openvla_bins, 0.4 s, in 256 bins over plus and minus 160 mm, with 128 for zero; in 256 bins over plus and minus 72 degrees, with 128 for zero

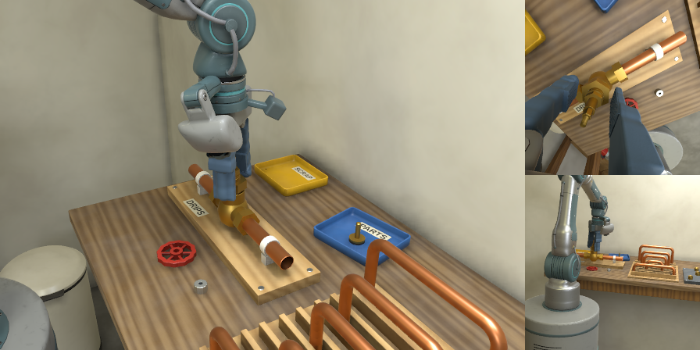R -54 22 754, 0 89 46, -30 44 -85, 53. Camera 458, 0 -89 -46

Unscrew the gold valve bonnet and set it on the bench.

117 122 140 128 207 168 151
